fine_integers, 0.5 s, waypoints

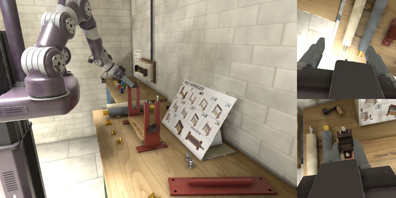R 435 163 249, 73 1 -69, 1 -100 0, 31. L 344 363 287, 33 20 -92, 15 -98 -16, 94. Base. Camera 184 -898 499, 31 90 -30, 95 -32 -1
43474,16253,24855,-28800,-79,-12443,3119,34439,36303,28695,-29025,-1801,-5207,9400,0,0,0

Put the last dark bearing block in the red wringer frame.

43517,16349,17528,-28800,-70,-12436,2020,34431,36306,28682,-29010,-1797,-5213,9400,0,0,0
